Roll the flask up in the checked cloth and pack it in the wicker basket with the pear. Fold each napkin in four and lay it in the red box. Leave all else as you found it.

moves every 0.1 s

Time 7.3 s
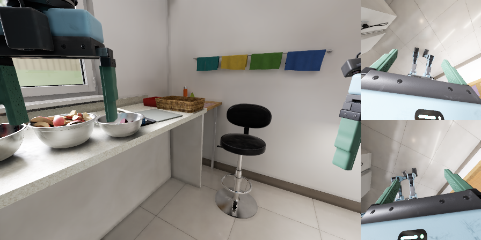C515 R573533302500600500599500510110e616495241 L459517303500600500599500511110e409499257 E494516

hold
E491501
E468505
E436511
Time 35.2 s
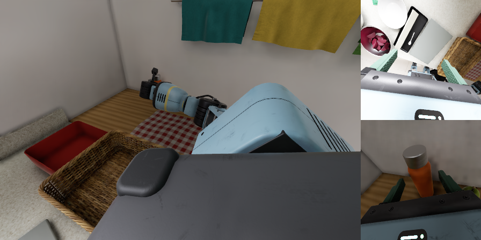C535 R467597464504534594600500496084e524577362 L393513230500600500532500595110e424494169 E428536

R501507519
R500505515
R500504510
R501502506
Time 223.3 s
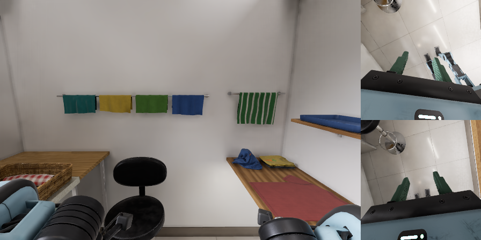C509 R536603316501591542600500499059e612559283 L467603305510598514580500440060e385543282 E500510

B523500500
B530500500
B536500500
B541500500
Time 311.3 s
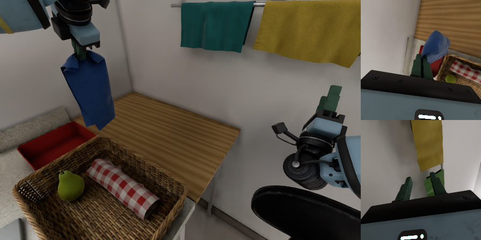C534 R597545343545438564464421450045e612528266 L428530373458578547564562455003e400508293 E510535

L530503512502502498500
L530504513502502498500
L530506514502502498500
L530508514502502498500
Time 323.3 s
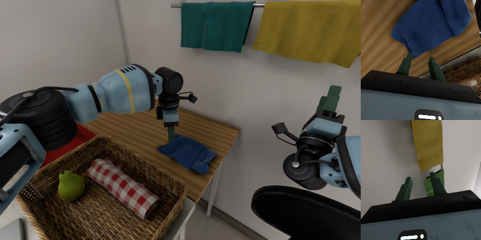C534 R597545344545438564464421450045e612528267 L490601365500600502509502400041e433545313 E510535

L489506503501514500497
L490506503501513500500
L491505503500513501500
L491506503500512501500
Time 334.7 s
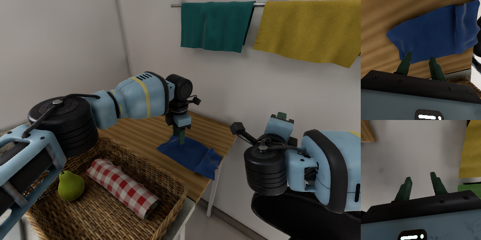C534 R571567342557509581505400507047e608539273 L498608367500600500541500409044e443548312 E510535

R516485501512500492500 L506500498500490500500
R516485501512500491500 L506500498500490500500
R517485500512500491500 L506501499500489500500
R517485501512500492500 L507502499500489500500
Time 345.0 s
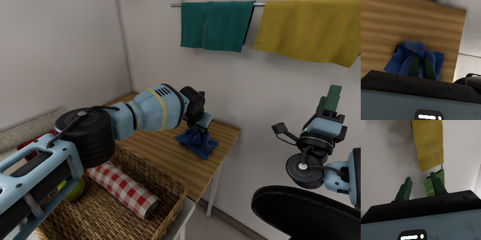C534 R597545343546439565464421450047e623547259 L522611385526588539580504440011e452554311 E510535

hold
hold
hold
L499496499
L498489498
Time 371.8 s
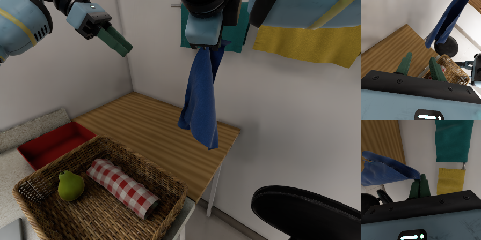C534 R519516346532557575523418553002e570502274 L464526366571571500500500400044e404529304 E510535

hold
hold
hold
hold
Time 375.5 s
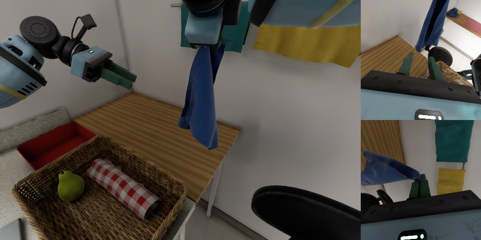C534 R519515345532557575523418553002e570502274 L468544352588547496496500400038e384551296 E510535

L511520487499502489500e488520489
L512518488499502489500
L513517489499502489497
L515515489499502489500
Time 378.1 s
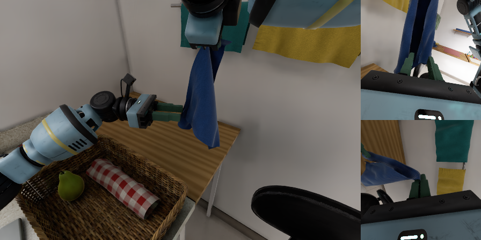C534 R519516346532557575523418553002e570502274 L501560341598500482482500402034e396580297 E510535

L511500499500509500500
L509500498500509500494
L507500498500507500500
L505500498500505500483e512502504
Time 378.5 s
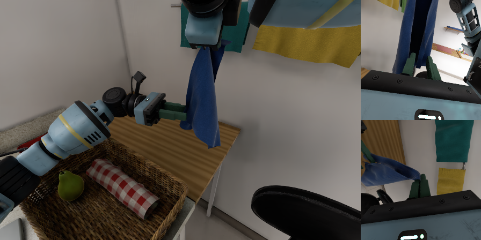C534 R519516346532557575523418553002e570502274 L505560340595500470470500405028e404579301 E510535

L503500498e508503502
L502500500500500500484e503502501
hold
L501500500
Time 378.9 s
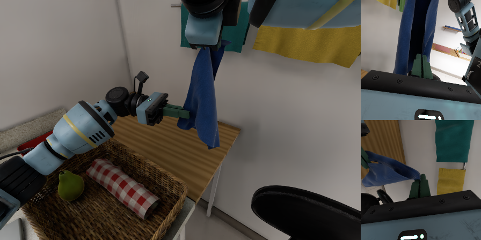C534 R519516346532557575523418553002e570502274 L506560340595500467467500405002e406580301 E510535

hold
L501500500
hold
L501500500
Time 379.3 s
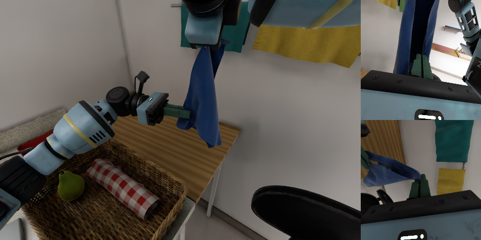C534 R519515345532557575523418553002e570502274 L506560340595500468468500405002e406580301 E510535

hold
hold
hold
hold
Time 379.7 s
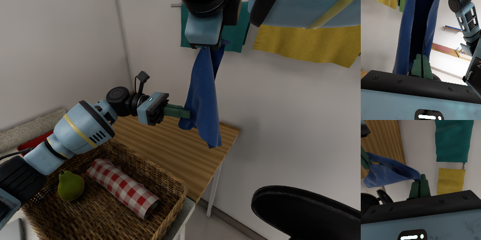C534 R519516345532557575523418553002e570502274 L507560340595500468468500405002e406580301 E510535

hold
hold
hold
hold
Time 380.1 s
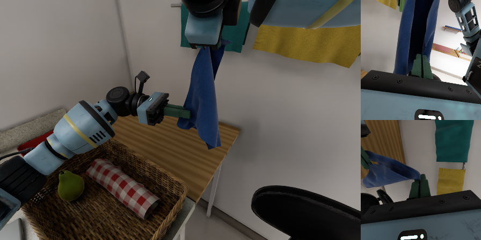C534 R519516345532557575523418553002e570502274 L507560340595500468468500405002e406580301 E510535

hold
hold
hold
hold
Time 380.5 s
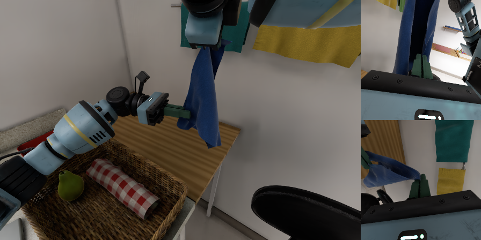C534 R519516345532557575523418553002e570502274 L507560340595500468468500405002e406580301 E510535

hold
hold
R500501500 L498499502501499502500
R500502500500501500500 L495498504503498504500
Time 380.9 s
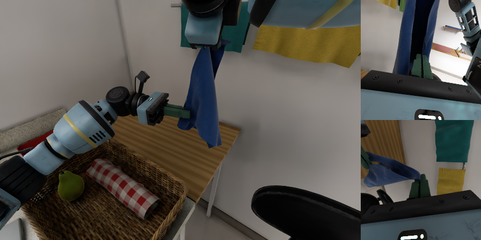C534 R519516345532557575523418553002e570502274 L507560340595500468468500405002e406580302 E510535

R499505499499501500500 L490497507505496506500
R498507498499502500500 L487495510507494508500
R499507498499502500500 L486494511508493510500
R499507498499502500500 L486494511509493510500
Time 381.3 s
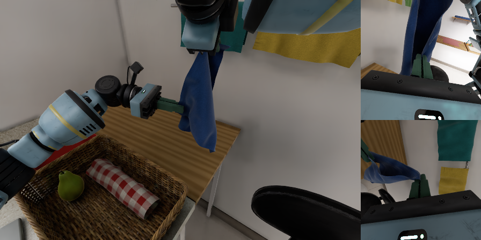C534 R519518345534558574524419553002e569503275 L502558344596512475474505403002e400573302 E510535

R499508498499502501500 L485494512510493510500
R498508498499502501500 L485494512510493510500
R498508498499502500500 L486494512509493510500
R499508498499502500500 L486495511509494510500
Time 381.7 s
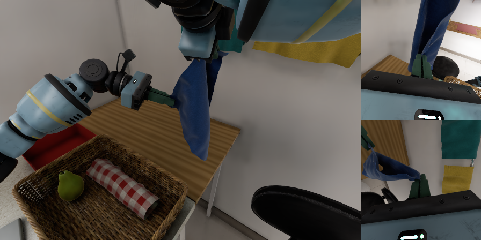C534 R518521344536559572527420553002e568504276 L495556349595530488483516403002e395565301 E510535

R499507498 L487494511510495510500e491479499
R499507498499502501500 L487494511510495510500
R499508498 L488494510510495510500
R498508498499502500500 L488494509510496510500
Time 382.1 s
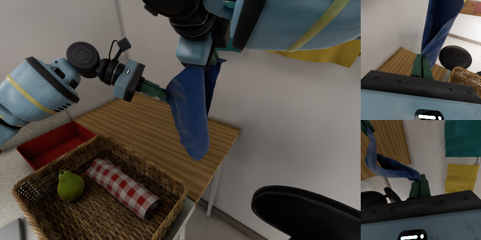C534 R518524343537561570529420553002e568505276 L490553354590545501487528405002e392557301 E510535

R498508498499502500500e497498499 L488494509510496510500
R499507498499502501500e496495498 L488494509511496510500
R499506498e496496499 L489494509511497509500
R498508498499502500500e497497498 L490495509510497509500
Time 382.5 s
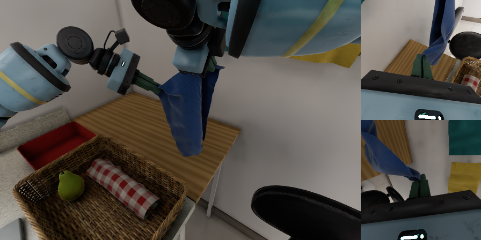C534 R517528343539562568531421554002e567504276 L484550359581557516487543411002e390551300 E510535

R499508499499502500500 L490494509511497510500
R498507498 L489493509511497510500
R498507498499502500500 L490493508511497510500
R499507498 L490494508511497509500
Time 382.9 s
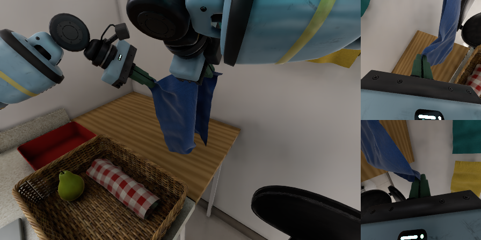C534 R516532342541563567532422554002e565504277 L479548362570565530484555418002e390546300 E510535

R499508498499502501500 L490494508512497509500
R498508499 L490494509512498510500
R498507499500502500500e495499500 L491492508512498510500
R498507498500502500500e495496498 L492493508511498509500
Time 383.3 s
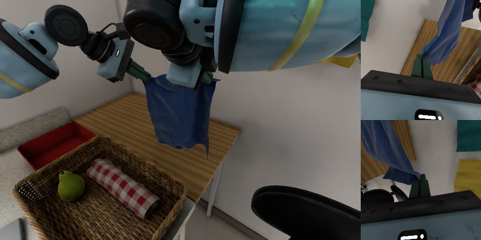C534 R516535341542563565534423553002e564505277 L475545366560567544477567429002e389543299 E510535

R498507498499502501500e496495497 L492493507512498509500
R498508498e495496498 L492494507512499510500
R498506498500501500500 L493493507511499510500
R498507498500502500500 L494494506510499509500
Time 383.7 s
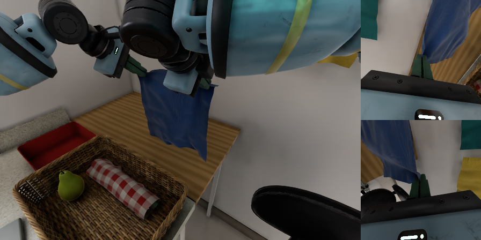C534 R515538340543564564536423553002e562504276 L472542370549566557468574441002e389540298 E510535

R499505499 L496495504508500506500
R499503500 L497497503505500504500
L499499501503500502500
hold
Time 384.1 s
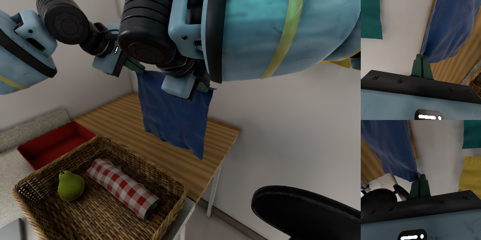C534 R514540340544564563537423552002e562505277 L470540371544564562463577447002e388539298 E510535

hold
R500500499
hold
hold
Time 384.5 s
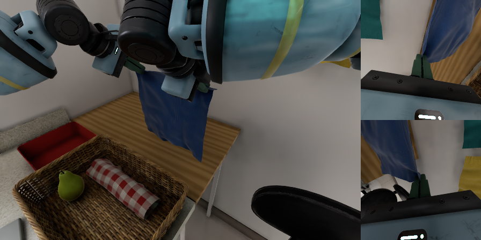C534 R514540340544564563537423552002e562504277 L471540371544564563463577448002e388539298 E510535

hold
hold
hold
hold
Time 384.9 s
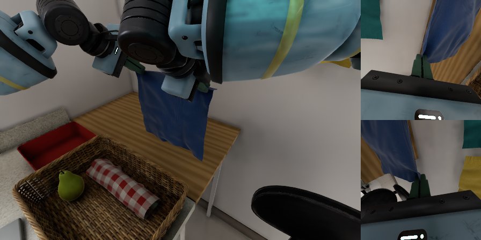C534 R514540340544564563537423552002e562504277 L471540371544564563463577448002e388539298 E510535

hold
hold
hold
hold
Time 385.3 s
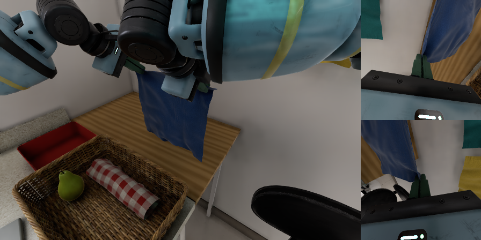C534 R514540340544564563537423552002e562504277 L471540371544564563463577448002e388539298 E510535

R499504499 L499504499
R498509498 L498509498
R497516496 L497516497501500500500
R497521496501500499500 L496521496501500499500
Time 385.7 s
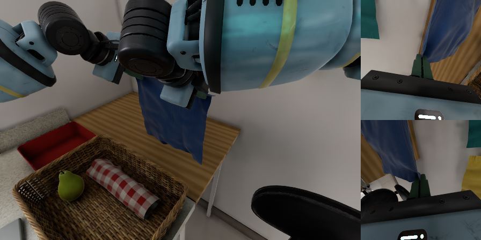C534 R513545339544564563537423552002e561506278 L470545370545563563464577448002e386541297 E510535

R497525497 L497524497501500499500e489509493
R498524498501500499500 L498523499502500499500
R499523500502500499500 L500522500
R501521502e499507504 L502521502501500499500
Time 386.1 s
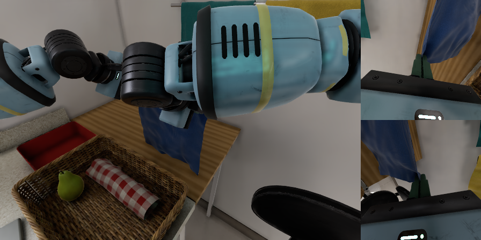C534 R513555338546561565535421550002e561510280 L469555369546561564465579450002e382545294 E510535

R505520507501500499500e502508504 L505519508501500499500
R509519512501500499500e503508504 L508518513502500499500
R512519516501500499500 L511519517
R513517518 L513517518502500499500
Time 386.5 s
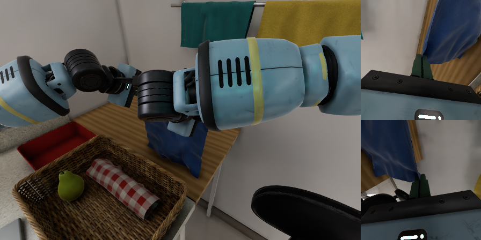C534 R517564344547560565534420549002e562514282 L473564375547560565466580451002e385549296 E510535

R512517517501500500500 L513517517
R511517515502500499500 L511517516
R510517515 L510517515501499499500
R510517515501500499500 L510516515502500499500
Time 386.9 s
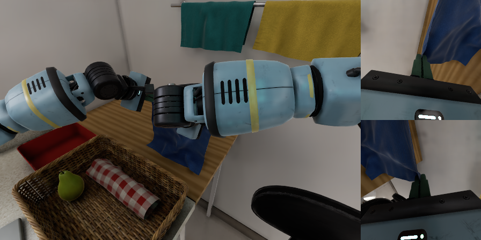C534 R521570350547558566533419547002e564519284 L478570381547558566467581452002e391553300 E510535

R511517515 L510517515502500499500
R511517515501500500500 L510517515
R511517515501500500500 L510517515501500499500
R510517515502500499500 L510516515
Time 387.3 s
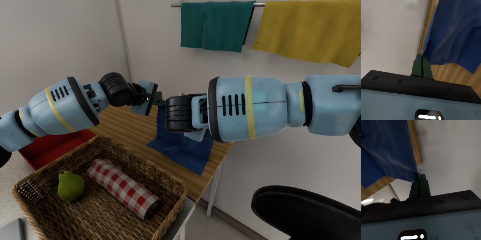C534 R527579358548557567533418546002e565525286 L483579388548556567468583454002e396557303 E510535

R510518515e500508502 L510517515501500500500
R510518514501499499500e500510503 L510517515502500500500
R510517514e501511503 L510517515
R510518515501500500500 L510518514501499499500
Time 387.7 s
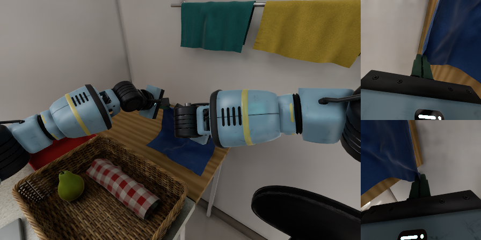C534 R531587364548555568532416545002e565530287 L488586395548555568468584455002e403561306 E510535

R510517515501500500500 L510517514
R510517514501500499500 L509517515501500499500
R510517513501500499500 L509517514
R508516513 L509516513501500499500
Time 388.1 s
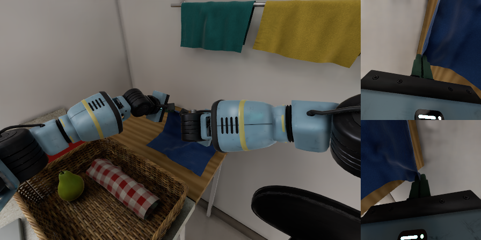C534 R535593370549554569531416544002e565536288 L491593400549554569469584456002e410565308 E510535

R506512509 L507511510
R504507506 L504507506
R502503502501500500500
R500501500 L500501500
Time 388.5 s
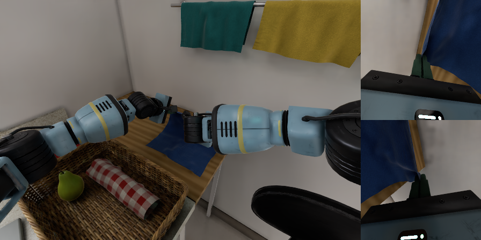C534 R537597373549553569531415543002e565539289 L493597403549553569470585456002e414566308 E510535

hold
hold
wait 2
R498501498499500500500 L498501498500500501500
R496502495498500501500 L495502495498500502500
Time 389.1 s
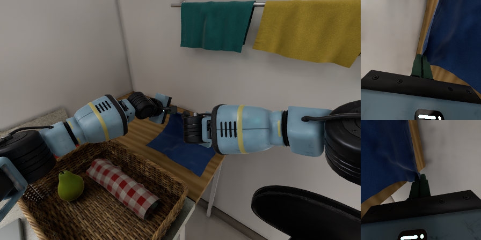C534 R536598372549554569531416544002e565539289 L493597403548554569469584456002e414566308 E510535

R492504490496500502500 L492504491496500502500
R489506487495500503500 L489506487495500503500
R488507486494500504500 L487508485494500504500e487494497
R487508485494500505500 L486508485494500505500
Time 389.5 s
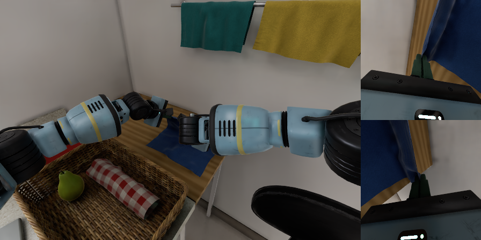C534 R532600367546562564535421550002e565539289 L488600397545561565465579449002e409565307 E510535

R487508484493500505500 L487508485493500505500
R487509484492500505500e499499500 L487510484492500505500
R487509484492500505500 L487510484492500506500
R487509484492500506500 L486510484492500506500
